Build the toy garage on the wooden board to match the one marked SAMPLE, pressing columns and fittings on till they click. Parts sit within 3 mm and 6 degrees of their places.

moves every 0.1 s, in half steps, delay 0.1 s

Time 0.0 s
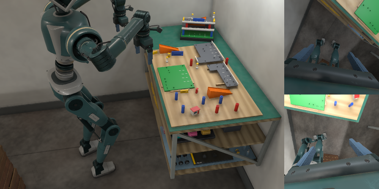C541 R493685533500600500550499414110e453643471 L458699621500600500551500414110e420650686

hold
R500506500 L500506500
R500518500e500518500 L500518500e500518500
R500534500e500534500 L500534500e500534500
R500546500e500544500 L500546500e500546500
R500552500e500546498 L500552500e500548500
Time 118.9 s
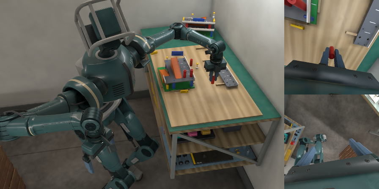C541 R452705395500600499445499416110e378663402 L588738555501600500599499514017e539689612

L429470599
L429470599
L427472599
L427472597
L427470599e383488529
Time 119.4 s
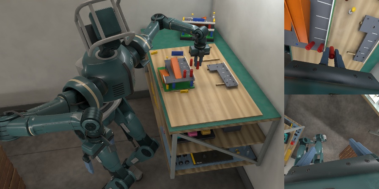C541 R452705395500600499445499416110e378663402 L569731581500600500599500514017e512682630

L429472599e387498518
L429476599e384500511
L431486595e391502502
L444520577
L461556552
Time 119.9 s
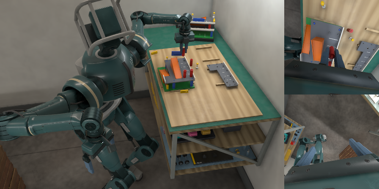C541 R452705395500600499445499416110e378662402 L551724608500600500599500514017e481681635

L482568527
L495558509
L500538500e500508500
L500516500e498508500
L500504500
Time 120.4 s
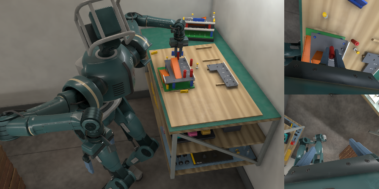C541 R452705395500600499445499416110e378663402 L546738615500600500599500514017e473682634

hold
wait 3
L500502500
L502504500
L502508502
L500512502
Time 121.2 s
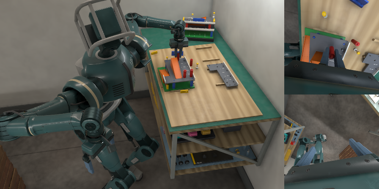C541 R452705395500600499445499416110e378663402 L546739615500600500599500514017e473682634

L500516500
L500518500
L500512500
hold
hold
L500512500
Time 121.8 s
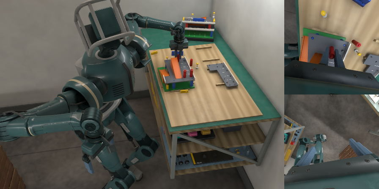C541 R451705395500600499445500416110e378663402 L546742615500600500599500514017e474682634

L500516500
L500518500
L500520500
hold
L498518500
L500506500
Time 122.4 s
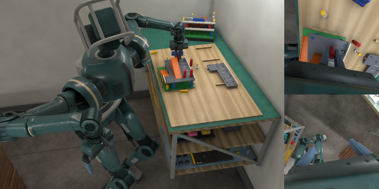C541 R451705395500600500445500416110e378663402 L546742615500600500599500514017e474682634

L500494500
L500492500
L498492500
Le498508500
L500498500
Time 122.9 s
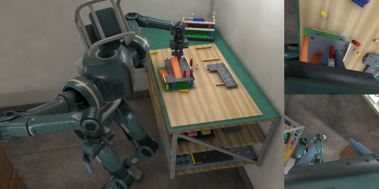C541 R452705395500600499445499416110e378663402 L546741615500600500599500514017e474682634

hold
hold
L500498500
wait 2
L500504500
L500508500498500500513
hold
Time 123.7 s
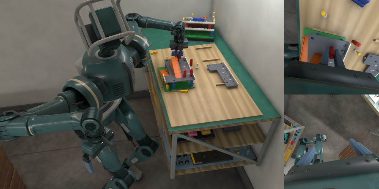C541 R452705395500600499445499416110e378663402 L546741615500600500599500514017e474683634

hold
hold
L500496500
L500470500
L504442501500502500500
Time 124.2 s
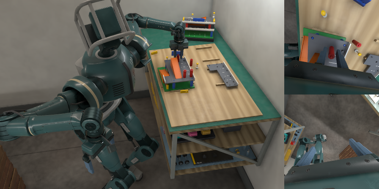C541 R452705395500600499445499416110e378663402 L546742615500600500599500514030e474683634

L522430511500516500500
L544440522500536500500e543500506
L565488531500560500500
L580540537500576500504
L578566539502578500500
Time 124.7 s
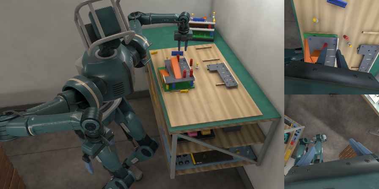C541 R451705395500600499445499416110e378662402 L555729619500600499599500489030e482682635

L570570536502570500500
L548564525502548500500e548514497
L526554514502526500500
L511532506
L502512502500502498500
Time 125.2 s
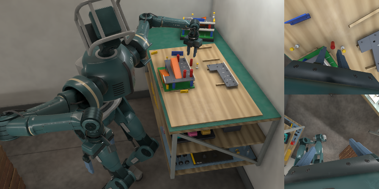C541 R452705395500600499445499416110e378662402 L570745626499600500581500441034e496684634

hold
hold
hold
L502528498
L503556493502500500500
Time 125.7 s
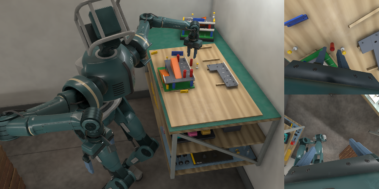C541 R452705395500600499445499416110e378662402 L571747626500600500580500440034e496684634

L501560494
L500544498
L498524500
hold
hold
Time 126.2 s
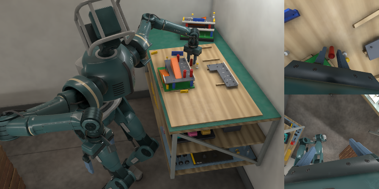C541 R452705395500600499445499416110e378662402 L571759625500600500580500440034e499684634

L500500500500500500466
hold
hold
hold
hold
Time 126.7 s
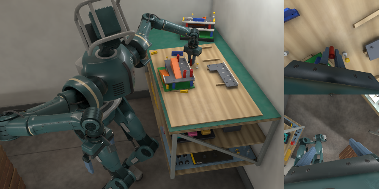C541 R452705395500600499445499416110e378662402 L571759625500600500580500440017e499684634

hold
L500496500
L500472500e494504501
L497446496e486502502
L484420488e472498504
L469406478
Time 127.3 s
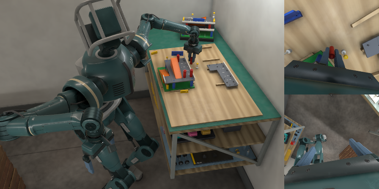C541 R452705395500600499445499416110e378663402 L571753625500600500580500440017e497684634

L456402472
L449412469498502502500
L451450471
L460494473e466506501
L476528485
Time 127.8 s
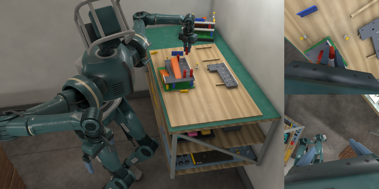C541 R451705395500600499445499416110e378662402 L560731618501600500580500439017e486682635

L491544495
L500534500
L502516500
L500504500
hold
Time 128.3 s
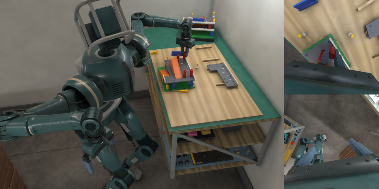C541 R452705395500600499445499416110e378662402 L557738617500600500580500440017e484683635

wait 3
L500502498
L499506496
L499512496
L500514500
L500516500
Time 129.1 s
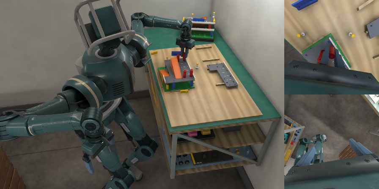C541 R452705395500600499445499416110e378662402 L556740616500600500580500440017e484683635

L500518500
L500512500
hold
hold
L500512500
L500518500
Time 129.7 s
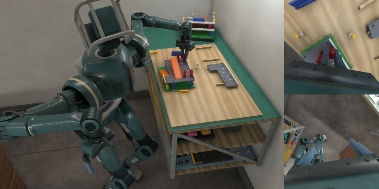C541 R451705395500600499445499416110e378662402 L557742616500600500580500440017e484683635

L500520500
hold
L500520500
L500518500
L500506500
L500494500e496508501
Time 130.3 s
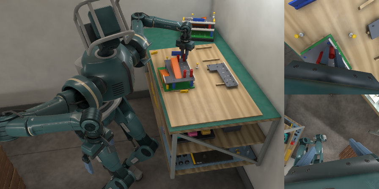C541 R451705395500600500445500416110e378662402 L557742616500600500580500440017e484683635

L500492498e498506500
hold
hold
L500498500
hold
hold
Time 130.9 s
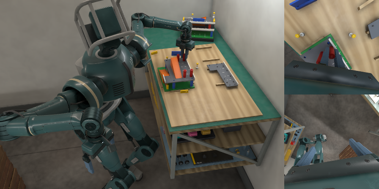C541 R452705395500600499445499416110e378663402 L557741616500600501580500440017e484683635

hold
L500504500
L500508500498500500513
hold
hold
hold
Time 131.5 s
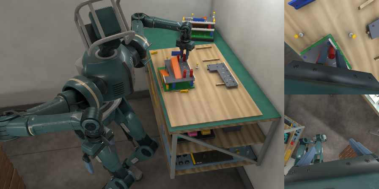C541 R452705395500600499445499416110e378663402 L557742616500600500580500440030e484683635

L498496500
L500468500
L504438497500498500500
L529422492500492500500e534494499
L559430485500482500500e568502498
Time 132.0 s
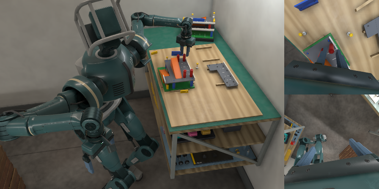C541 R452705395500600499445499416110e378663402 L557733616500600500580500441030e484682635

L592470477500474500500
L611514474502468500490
L619540471502462500500
L621544470502460500500
L619546471502460498500
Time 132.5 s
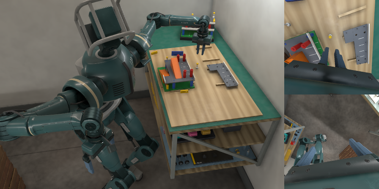C541 R452705395500600499445499416110e378663402 L583732609500600500594500465020e508682631

L621546470502460498500
L621546472502460498500
L619544471502462498500
L607542474502466498500
L598538478502472498500
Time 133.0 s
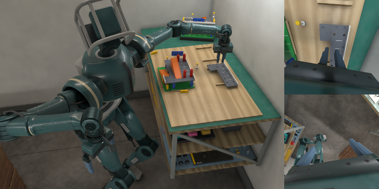C541 R452705395500600499445499416110e378663402 L614743600499600499600501500020e538688614

L575538485501480496500
L553540488501486496500
L528530496
L512514498
hold
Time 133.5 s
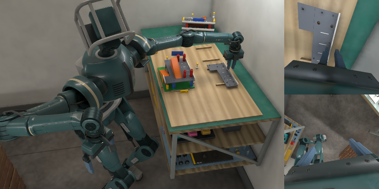C541 R452705395500600499445499416110e378663402 L629752596500600499599500514020e554693593

L500500502502500500500
hold
hold
L497514496
L495528493
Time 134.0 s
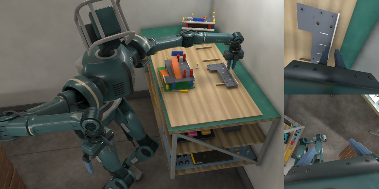C541 R452705395500600499445499416110e378663402 L629753596500600500599500514020e554693592

L495532493
L497524496500500500480
L500514498
hold
hold
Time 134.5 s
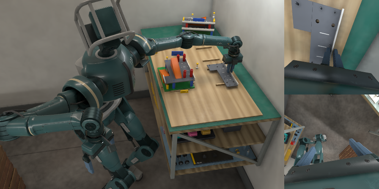C541 R452705395500600499445499416110e378663402 L628759595500600500599500514006e553696593

hold
hold
L498496500
L493474493500504500500
L485454482500510500500e481474535
L466460460500522500500
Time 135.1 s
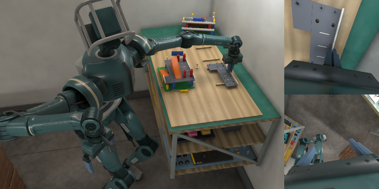C541 R452705395500600499445499416110e378663402 L628757594500600500599500513003e552695594

L447480441498534502500
L440496434498540502500
L442500436498540502500
L447502439498540502500
L449502441498542502500
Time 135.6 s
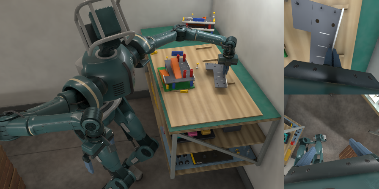C541 R452705395500600499445499416110e378663402 L615751581501600500599499484003e544691607

L451504442500542502500
L454504444500540502500
L454502446498540502500
L454502446498540502500
L452502446500540500500
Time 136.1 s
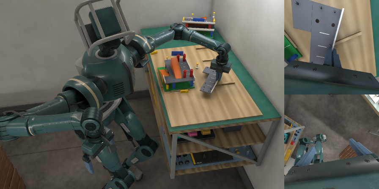C541 R452705395500600499445499416110e378663402 L601752566500600500585500448003e541690611

L452502446500540500500
L452502446498540502500
L454502446498540502500
L452502444500540502500
L449502443500540500500
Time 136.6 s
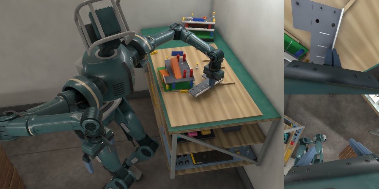C541 R452705395500600499445499416110e378663402 L588753552500600500561500420003e541691610

L447502439500542500500e516500484
L446504437500540502500e519500479
L444508433500540502500
L444516437500536500500
L459528453500526500500
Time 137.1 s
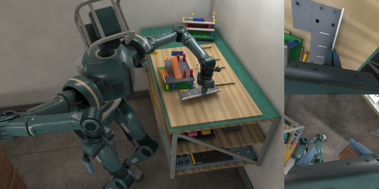C541 R452705395500600499445499416110e378662402 L574754536500600500527500404003e546692605

L476538475498514500500
L489534492498506502500
L498522498500502500500
L500512500
L500508500
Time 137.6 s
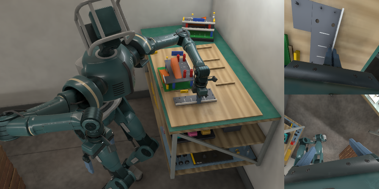C541 R452705395500600499445499416110e378663402 L567761529500600500514500401003e548695601

L500506500
L500508500
hold
hold
L500504500
L500502500500500500513
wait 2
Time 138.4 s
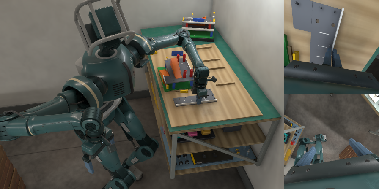C541 R452705395500600499445499416110e378663402 L568762529501600500514500401010e548695601

hold
L500496500
L497476496500502500500
L494452487500506500500
L480438462500518500500
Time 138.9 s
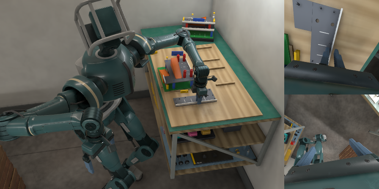C541 R452705395500600499445499416110e378663402 L567759529501600500513500401016e548695601

L467436438500532500500
L459440425500538500500e538486438
L456444421500540500497
L459452429500534500497
L465464440500526502500
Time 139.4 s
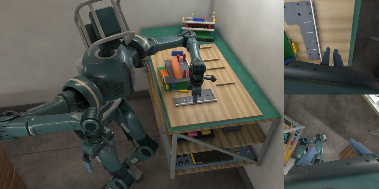C541 R452705395500600499445499416110e378663402 L557743512502600500482500402013e555692589

L478484457500518502500
L486500474500510500500
L492506489
hold
hold
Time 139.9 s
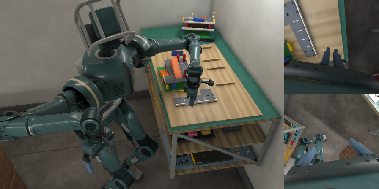C541 R452705395500600499445499416110e378663402 L552740504501600500471500404013e559692579

hold
B499501504
B498504516
B496507533
B494510549
B493513561
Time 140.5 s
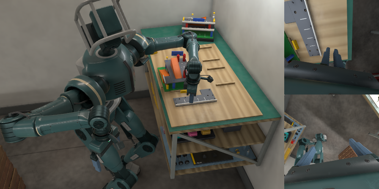C541 R460705398500600500451500413110e383663401 L553740513501600500478500402013e556692586

B492514567
B492514567
B493513562
B494511554
B495508540
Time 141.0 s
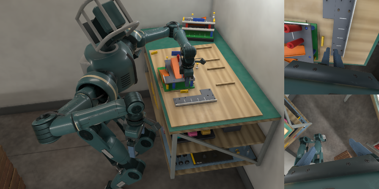C541 R487705414500600499473499404110e412663398 L550740548501600500502500400013e537692618

B497505523
hold
hold
hold
hold
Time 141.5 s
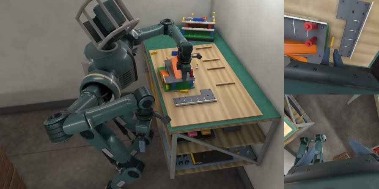C541 R493705418500600499479499402110e422663399 L549740556501600500507500400013e528692628

hold
L504504499502500486500
L508508499503500467500
L512520498503502451500
L514530500504502443500
